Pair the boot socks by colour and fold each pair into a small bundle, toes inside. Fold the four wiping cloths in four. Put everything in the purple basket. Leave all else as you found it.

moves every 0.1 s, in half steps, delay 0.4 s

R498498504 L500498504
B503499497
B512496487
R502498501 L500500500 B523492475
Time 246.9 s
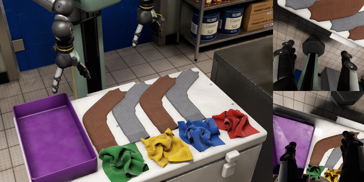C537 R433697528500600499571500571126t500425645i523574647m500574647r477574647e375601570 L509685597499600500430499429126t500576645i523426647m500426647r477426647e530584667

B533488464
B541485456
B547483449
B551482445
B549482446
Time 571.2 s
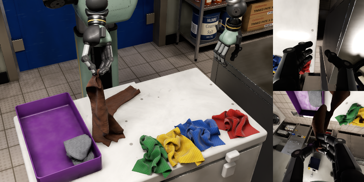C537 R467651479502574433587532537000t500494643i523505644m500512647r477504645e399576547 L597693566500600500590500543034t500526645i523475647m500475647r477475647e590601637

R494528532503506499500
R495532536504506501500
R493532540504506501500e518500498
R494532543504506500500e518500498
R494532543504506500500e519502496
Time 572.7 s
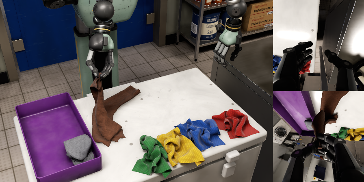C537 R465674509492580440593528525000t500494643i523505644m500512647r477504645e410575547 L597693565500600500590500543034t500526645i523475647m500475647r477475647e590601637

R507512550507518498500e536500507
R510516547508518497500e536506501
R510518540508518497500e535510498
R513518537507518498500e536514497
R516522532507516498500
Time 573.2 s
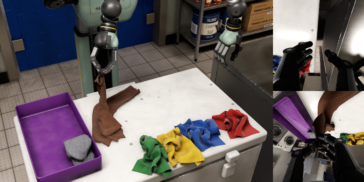C537 R467679523484583447596525510000t500494643i523505644m500512647r477504645e422572552 L597693566500600500590500543034t500526645i523475647m500475647r477475647e590601637

R517526528507514498500
R518530526508514497500
R518532524506514496500
R519536522506512496500
R522540521507512498500
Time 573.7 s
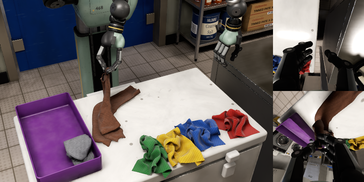C537 R471684533478587456597523496000t500494643i523505644m500512647r477504645e431574552 L597693566500600500590500543034t500526645i523475647m500475647r477475647e590601637

R524540522508512497500
R524540522508512497500
R522538521505512498500e534530494
R522538521505512498500e534530496
R522536521506510496500e528532494
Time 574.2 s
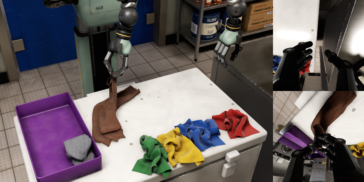C537 R478696540475590466596521484000t500494643i523505644m500512647r477504645e442583549 L597693566500600500590500543034t500526645i523475647m500475647r477475647e590601637

R521534523507508494500e521530491
R523534524507506494500e520530493
R522534526507502494500
R524532526507500494500e514536486
R523532528507500492500e516538487
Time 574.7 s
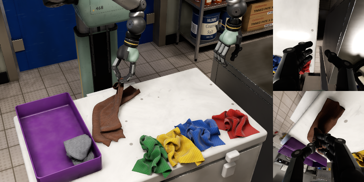C537 R484705545474593473595520477000t500494643i523505644m500512647r477504645e448590547 L597693566500600500590500543034t500526645i523475647m500475647r477475647e590601637

R522530526505500491500e514532491
R521526523505500491500
R516524519507500494500
R513520516507498494500
R510516513
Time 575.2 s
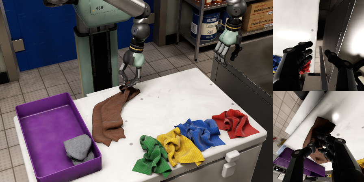C537 R491715552479595479596516476000t500494643i523505644m500512647r477504645e453598545 L597693566500600500590500543034t500526645i523475647m500475647r477475647e590601637

R506514511502500494500
R505512508
R503508508503500497500
R502504505
hold
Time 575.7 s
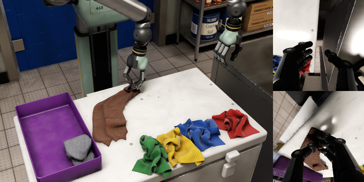C537 R496721556483597483597513477000t500494643i523505644m500512647r477504645e455604543 L597693566500600500590500543034t500526645i523475647m500475647r477475647e590601637

R497500501
hold
R494496500
R485484490497500503500
R474472479493500506500
R469464475493500508500
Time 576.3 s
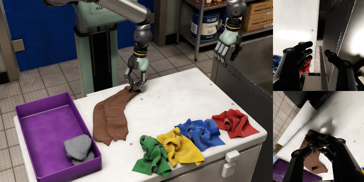C537 R497723557485598485597511477000t500494643i523505644m500512647r477504645e455606543 L597693566500600500590500543034t500526645i523475647m500475647r477475647e590601637

R467460474491500507500
R467460474491500507500e487466510
R468460473493502508500
R468458473493502508500
R469456475493498508500
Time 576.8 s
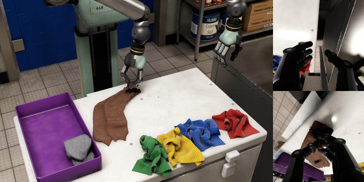C537 R491715552481596480596515477000t500494643i523505644m500512647r477504645e452600543 L597693566500600500590500543034t500526645i523475647m500475647r477475647e590601637

R468452477491494507500
R466450476492490505500
R464448476492486503500e466452517
R463446475492484503500e466436534
R464442476492484503500e463440535
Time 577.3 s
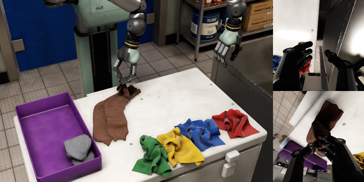C537 R484705545475593474595519476000t500494643i523505644m500512647r477504645e448593545 L597693565500600500590500543034t500526645i523475647m500475647r477475647e590601637

R466440476492486503500e455452523
R466442476494486504500e451460515
R467442474494484504500e450464517
R469444475492484503500e452468518
R471446476493486502500e452472518
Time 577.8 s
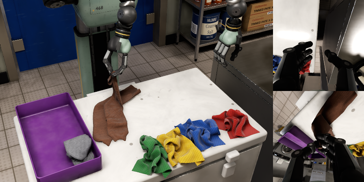C537 R475691538476590463597521488000t500494643i523505644m500512647r477504645e438579551 L597693566500600500590500543034t500526645i523475647m500475647r477475647e590601637

R474446473493488502500
R479448471493488502500
R483448466494488500500
R485446460496488500500
R487444456494488500500
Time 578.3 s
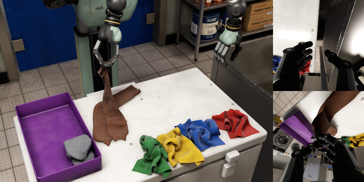C537 R467675531480587455597523500000t500494643i523505644m500512647r477504645e424569556 L597693566500600500590500543034t500526645i523475647m500475647r477475647e590601637

R489442457494488500500e462486515
R491444456494488500500e466488515
R493444452494488500500e470494512
R493446450494488500500
R496448449493488502500e474504496
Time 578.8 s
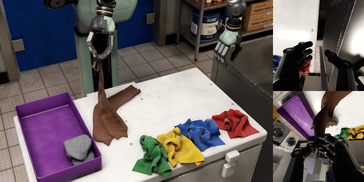C537 R464661520485584448597523510000t500494643i523505644m500512647r477504645e411565560 L597693565500600500590500543034t500526645i523475647m500475647r477475647e590601637

R496450449493488502500
R496456449494488500500
R495460451494488500500
R495464453494488500500
R494470455494488500500
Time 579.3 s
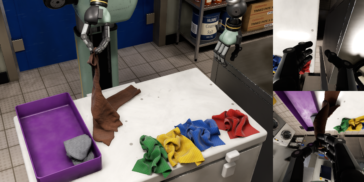C537 R463646507491581442595525519000t500494643i523505644m500512647r477504645e402563562 L597693566500600500590500543034t500526645i523475647m500475647r477475647e590601637

R494476455494488500500
R492484458494488500500
R491490462496488500500
R490492464496490500500e485518479
R490494466497492501500e485524473
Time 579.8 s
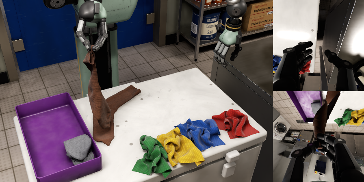C537 R462636492498578437592526529000t500494643i523505644m500512647r477504645e395565561 L597693566500600500590500543034t500526645i523475647m500475647r477475647e590601637

R490496466497492501500e484528470
R489498468497492501500e487522478
R489496468497492501500
R489496472497492501500
R489496472497492501500
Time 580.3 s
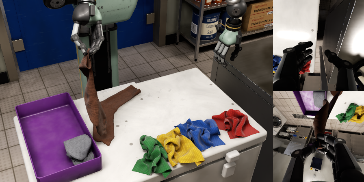C537 R460635482503576435589528537000t500494643i523505644m500512647r477504645e390570556 L597693565500600500590500543034t500526645i523475647m500475647r477475647e590601637

R489498472497492501500e488520480
R487498472497492501500e486528475
R489498474497492501500
R493498484
hold
